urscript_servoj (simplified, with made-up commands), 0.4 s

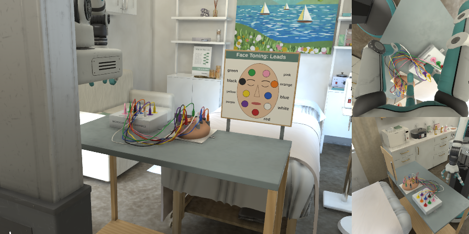R joints -27 25 120 0 34 42, 461 202 235, 0 0 -100, 96 -26 0, 77, tips 0 -47 147, 113 -37 129, 27 37 147, -27 37 147, -113 -37 129. Torso joints 877. Base. Camera -589 -612 430, 88 40 -25, 41 -91 3
servoj([-0.4654, 0.4353, 2.1018, -0.0032, 0.6000, 0.7340])
rq_move(131)
set_thumb([0.000, -0.047, 0.147])
set_index([0.113, -0.037, 0.129])
set_middle([0.027, 0.037, 0.147])
set_ring([-0.027, 0.037, 0.147])
set_little([-0.113, -0.037, 0.129])
set_torso([0.877])
set_base([0.000, 0.000, 0.0000])

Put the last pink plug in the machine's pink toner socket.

servoj([-0.4637, 0.4365, 2.0989, -0.0011, 0.6039, 0.7308])
rq_move(116)
set_thumb([0.000, -0.051, 0.147])
set_index([0.113, -0.037, 0.128])
set_middle([0.030, 0.041, 0.147])
set_ring([-0.030, 0.041, 0.147])
set_base([0.000, 0.000, 0.0001])
